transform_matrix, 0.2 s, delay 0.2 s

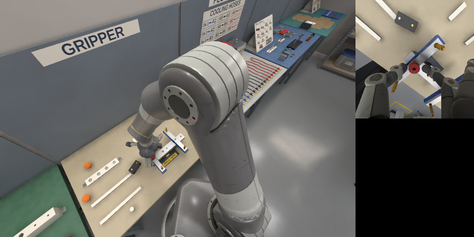R 280 355 982, 0 0 -100, 100 8 0, 37, tips 0 -31 176, 30 125 157, 0 29 178, -30 125 157. Base. Camera 13 169 1725, 59 10 -80, 17 -99 0
matrix: -0.084 0.996 0.003 0.280 0.996 0.084 -0.003 0.355 -0.004 0.003 -1.000 0.982; gripper: 0.037; thumb: 0.000 -0.031 0.176; index: 0.030 0.125 0.157; middle: 0.000 0.029 0.178; ring: -0.030 0.125 0.157
base: 0.000 0.000 0.000

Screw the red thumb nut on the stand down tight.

matrix: -0.821 0.571 0.001 0.279 0.571 0.821 -0.003 0.355 -0.003 -0.001 -1.000 0.982; thumb: 0.000 -0.030 0.176; middle: 0.000 0.028 0.178; ring: -0.030 0.124 0.158
